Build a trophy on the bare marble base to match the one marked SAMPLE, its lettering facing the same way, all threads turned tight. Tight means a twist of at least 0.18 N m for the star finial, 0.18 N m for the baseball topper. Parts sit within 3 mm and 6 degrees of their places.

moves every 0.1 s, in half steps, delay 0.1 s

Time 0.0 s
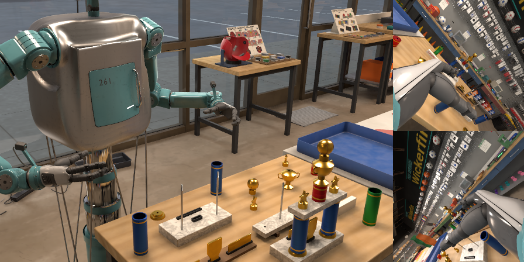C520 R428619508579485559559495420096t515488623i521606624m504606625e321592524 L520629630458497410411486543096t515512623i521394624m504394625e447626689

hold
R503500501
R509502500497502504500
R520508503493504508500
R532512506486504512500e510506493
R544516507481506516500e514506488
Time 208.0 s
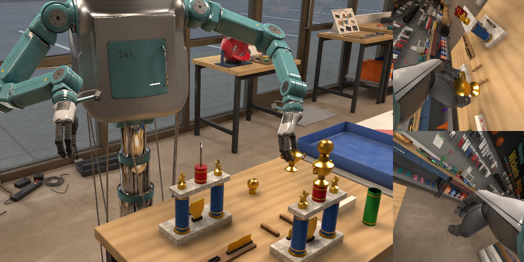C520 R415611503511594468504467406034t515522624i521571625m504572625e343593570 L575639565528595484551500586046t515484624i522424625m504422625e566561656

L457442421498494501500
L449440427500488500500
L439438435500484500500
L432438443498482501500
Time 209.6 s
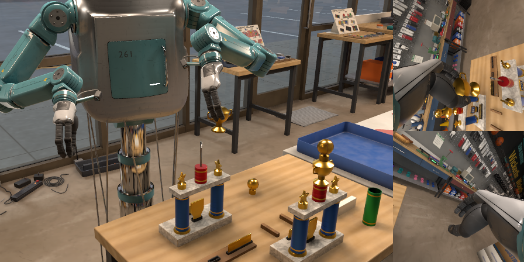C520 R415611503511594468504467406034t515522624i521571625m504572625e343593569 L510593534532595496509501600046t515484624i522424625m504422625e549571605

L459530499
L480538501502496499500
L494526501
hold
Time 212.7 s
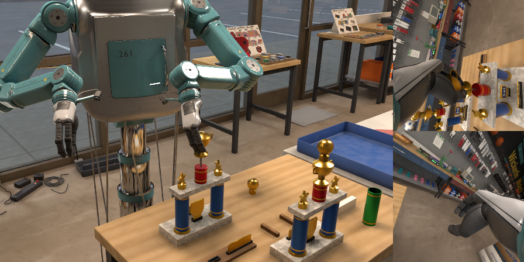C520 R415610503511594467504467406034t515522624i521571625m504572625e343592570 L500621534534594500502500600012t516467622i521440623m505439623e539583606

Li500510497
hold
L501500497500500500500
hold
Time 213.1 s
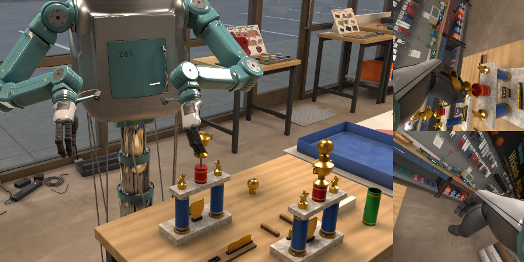C520 R415610503511594467504467406034t515522624i521571625m504572625e343592570 L500620534534594499502501600011t516466622i521441623m505439623e539583606

hold
hold
L499500498500500500500
hold
hold
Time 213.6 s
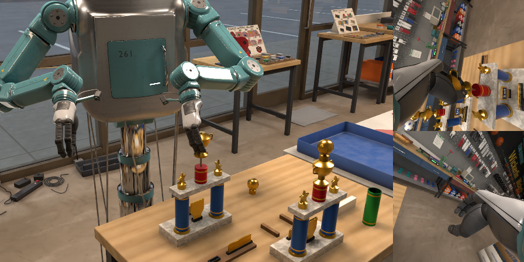C520 R415610503511594468504467406034t515522624i521571625m504572625e343592570 L500620534533594497502502600011t516466622i521441623m505439624e540583607

hold
Li499509497
Lt501492498i500504499m500501500
Lt500501500i501500500m500499500
Li500499500
Lt500501500i500498500m500498500
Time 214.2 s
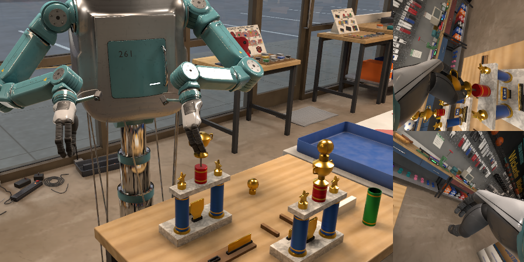C520 R415610503511594468504467406034t515522624i521571625m504572625e343592570 L500621534533594497502502600013t516468622i521440623m504438624e540583607

Lt500501500i500497500m500497500
Lt500502500i500496500m500496500
Lt499511501i500488502m500490501
Lt499520501i500483502m500485501
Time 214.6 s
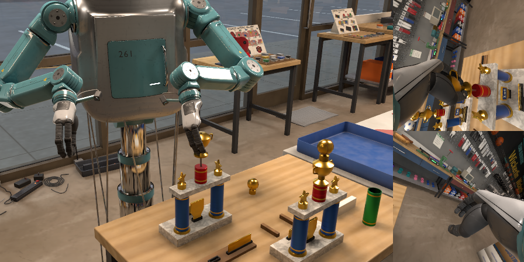C520 R415611503511594468504467406034t515522624i521571625m504572625e343592570 L500621533533594498502502600019t516470623i521437623m504435624e539583607

Lt499522501m500487501
Lt500518500i500492500
Lt500507500m500496500
Lt500497500i500498500m500498500
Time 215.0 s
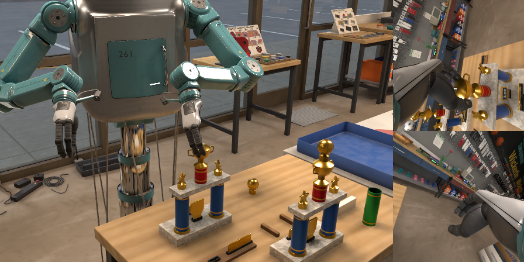C520 R415611503511594468504467406034t515522624i521571625m504572625e343592570 L500620533533594498502502600058t515494624i521421625m504420625e539583607

Lt500493500
hold
hold
hold
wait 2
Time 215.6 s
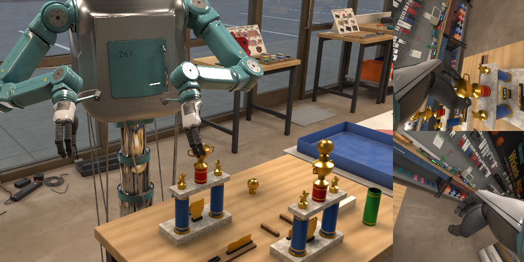C520 R415611503511594468504467406034t515522624i521571625m504572625e343592570 L500620533533594498502502600053t515487624i521420625m504419625e539583607

hold
Lt500496500i500503500m500503500
Lt500495500i500505500m500504500
Lt500495500i500505500m500505500
Lt500499500i500501500m500499500
Lt500493500i500503500m500501500
Lt500488499i500506499m500502499
Lt501486499i500508499m500504499
Lt501486498i499509499m500505499
Lm500505499
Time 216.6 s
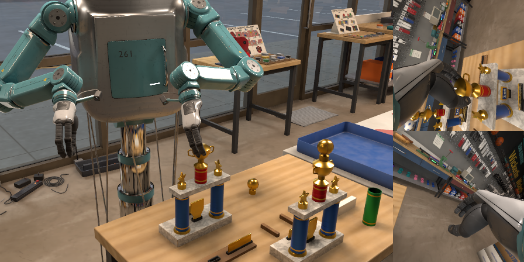C520 R415611503511594468504467406034t515522624i521571625m504572625e343592570 L500620534533594498502502600048t515485624i522422625m504421625e539583607

hold
hold
L502504499505492497500
L501508497507484496500
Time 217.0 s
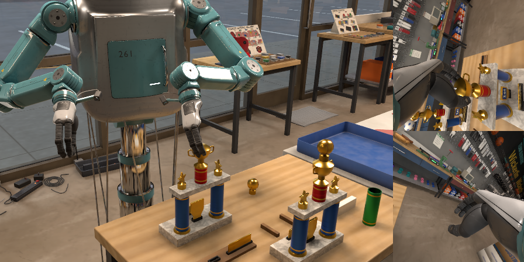C520 R415610503511594468504467406034t515522624i521571625m504572625e343592570 L500621534534594498501501600047t515484624i521422625m504421625e539583607

L501508497504478498500
L502506499502476499500
L502506499502476499500
L502506499500476500500
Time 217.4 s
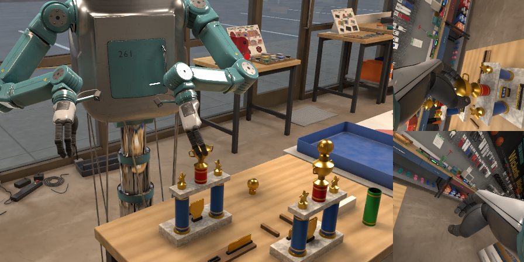C520 R415611503511594468504467406034t515522624i521571625m504572625e343592570 L500621533534594506485499599047t515485624i521423625m504422625e535584603

L502506499500480500500
L502506499502486499500
hold
hold
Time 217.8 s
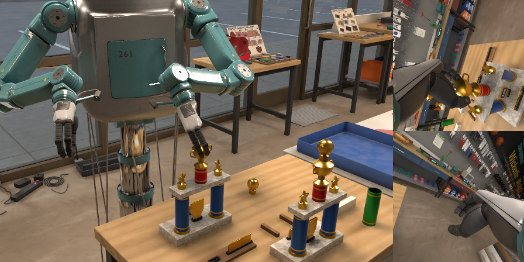C520 R415610503511594468504467406034t515522624i521571625m504572625e343592570 L500621533534594510473499596047t515485624i521423625m504422625e531585601

L503506501500494500500
L503506501500488500500
L502506499500486500500
L502506499502490499500
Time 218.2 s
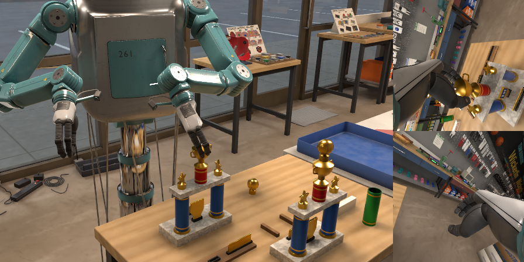C520 R415610503511594468504467406034t515522624i521571625m504572625e343592570 L500621533533594512468499595047t515485624i521423625m504422625e530586600

L503506501502494499500
hold
hold
L500500500500500500500
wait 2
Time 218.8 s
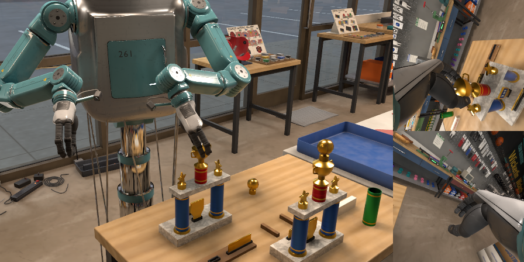C520 R415611503511594468504467406034t515522624i521571625m504572625e343592570 L500621533533593513464499593047t515485624i521423625m504422625e528586599

hold
Lt500492499i500505499m500503500
Lt500499500i500501500m500501500
Lt500501500i500499500m500499500
Lt500501500i500498500m500498500
Lt500502500i500498500m500498500
Lt500502500i500497500m500497500
Lt500506500i500493500m500494500
Li500494500
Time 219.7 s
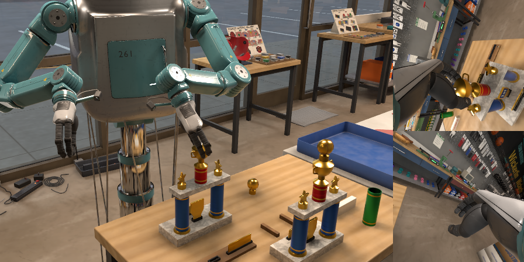C520 R415611503511594468504467406034t515522624i521571625m504572625e343592570 L500621533533593513464499593053t515488624i521420625m504419625e528586600

hold
hold
hold
hold
L494484497t500495500i500505500m500504500
